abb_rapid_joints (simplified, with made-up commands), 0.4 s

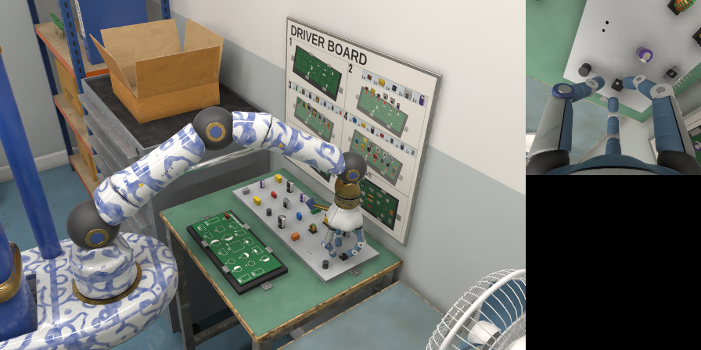R joints -2 52 -24 67 21 65 -34, 634 -112 37, -1 1 -100, 98 20 -1, 32, tips 0 -24 147, 21 12 147, -21 12 147. Torso joints 468. Base. Camera 92 -901 879, 32 77 -55, 92 -38 -1
MoveAbsJ [-1.8,52.4,-24.4,67.0,21.5,65.3,-34.4], v10, fine, tool0;
g_MoveTo 31.6;
Set_thumb [0.0,-23.5,147.1];
Set_index [20.8,12.2,146.7];
Set_middle [-20.7,11.6,146.8];
Set_torso [468.4];
Set_base [0.0,0.0,0.0];

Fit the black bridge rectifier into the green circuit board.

MoveAbsJ [-2.1,53.6,-25.9,66.8,23.6,64.5,-35.0], v30, fine, tool0;
g_MoveTo 32.0;
Set_thumb [0.0,-23.6,147.1];
Set_index [20.8,12.3,146.7];
Set_middle [-21.2,12.1,146.8];
Set_base [0.0,0.1,0.0];
